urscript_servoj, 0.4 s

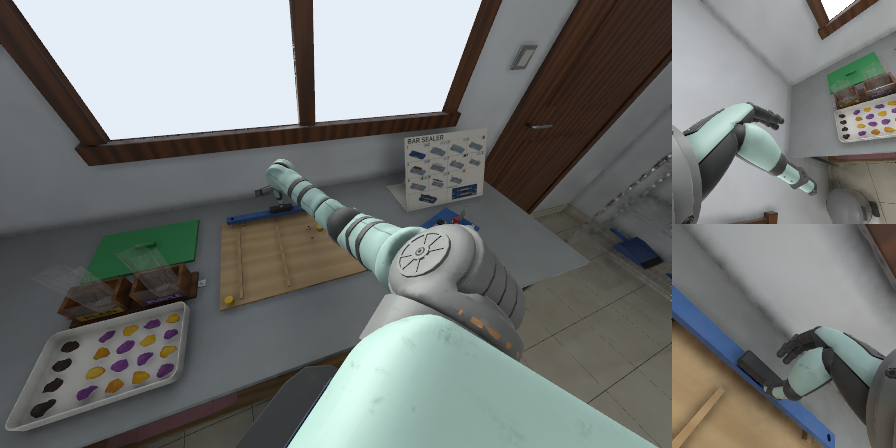R joints 44 33 -1 48 32 -71 49, 627 -466 887, -1 0 -100, 83 -55 -1, 37, tips 13 15 104, 20 65 105, 5 65 105. L joints 13 130 20 107 143 -83 56, 387 328 1344, 0 0 -100, -100 0 0, 81, tips 13 10 103, 18 -89 104, 3 -90 105. Torso joints 319. Base. Head -52 44. Camera 71 -65 1450, 40 -57 -72, -79 -62 4
servoj([0.7754, 0.5695, -0.0168, 0.8446, 0.5531, -1.2395, 0.8587]) # right
rq_move(137) # right
set_thumb([0.013, 0.015, 0.104]) # right
set_index([0.020, 0.065, 0.105]) # right
set_middle([0.005, 0.065, 0.105]) # right
servoj([0.2266, 2.2683, 0.3534, 1.8694, 2.4964, -1.4440, 0.9714]) # left
rq_move(0) # left
set_thumb([0.013, 0.010, 0.103]) # left
set_index([0.018, -0.089, 0.104]) # left
set_middle([0.003, -0.090, 0.105]) # left
set_torso([0.319])
set_base([0.000, 0.000, 0.0000])
set_head([-0.9060, 0.7674])

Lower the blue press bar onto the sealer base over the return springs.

servoj([0.7876, 0.5515, -0.0503, 0.7209, 0.5038, -1.0854, 0.8246]) # right
rq_move(148) # right
set_thumb([0.012, 0.015, 0.105]) # right
set_index([0.020, 0.063, 0.105]) # right
set_middle([0.005, 0.063, 0.105]) # right
servoj([0.2275, 2.2676, 0.3531, 1.8697, 2.4964, -1.4447, 0.9718]) # left
set_base([0.000, 0.000, 0.0001])
